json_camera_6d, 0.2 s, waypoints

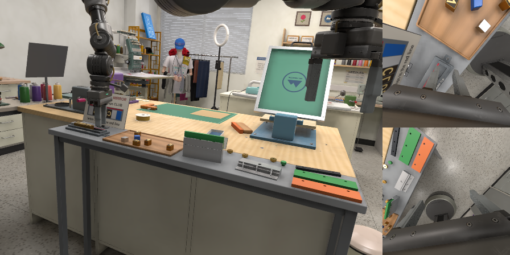R 267 -51 488, -7 97 24, 37 25 -89, 110. L -339 -21 992, -7 97 24, -10 23 -97, 31. Base. Camera 295, 8 -97 -24
{"right": {"position": [0.267, -0.051, 0.488], "rotation": [0.925, -0.022, 0.378, 0.371, 0.249, -0.895], "gripper": 0.110}, "left": {"position": [-0.339, -0.021, 0.992], "rotation": [0.993, 0.091, -0.076, -0.096, 0.232, -0.968], "gripper": 0.031}, "base": [0.000, 0.000, 0.000]}

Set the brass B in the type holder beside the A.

{"right": {"position": [0.268, -0.050, 0.488], "rotation": [0.925, -0.021, 0.378, 0.371, 0.249, -0.894], "gripper": 0.110}, "left": {"position": [-0.283, -0.008, 0.959], "rotation": [0.954, -0.005, 0.300, 0.292, 0.251, -0.923], "gripper": 0.031}, "base": [0.000, 0.000, 0.000]}
